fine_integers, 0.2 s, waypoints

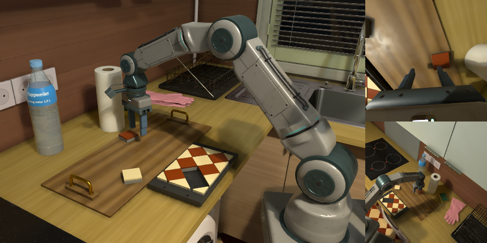R 581 -297 62, -1 0 -100, 72 -69 -1, 58. Base. Camera 320 667 559, 10 -90 -43, -99 -12 2
58071,-29659,6169,-28788,-12333,163,5793,0,0,0

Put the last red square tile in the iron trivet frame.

61207,-31304,5599,-28368,-13451,43,5794,18,0,-3
